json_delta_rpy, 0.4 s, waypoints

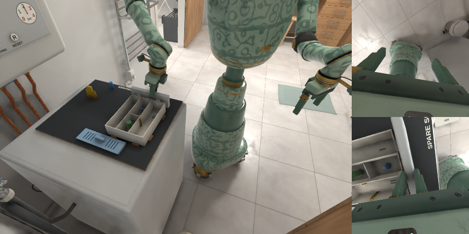R 33 -497 95, -16 -15 -98, -68 73 0, 19. L 411 17 110, 0 0 -100, 0 -100 0, 110. Base. Camera 671 -696 608, -63 31 -71, 44 90 0

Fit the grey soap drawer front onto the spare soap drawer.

{"right": {"position": {"x": -1.7, "y": 0.8, "z": -14.4}, "rotation": {"roll": -0.2, "pitch": 0.5, "yaw": -0.1}, "grip": 0.00}, "left": {"position": {"x": 0.1, "y": 0.0, "z": 0.1}}}
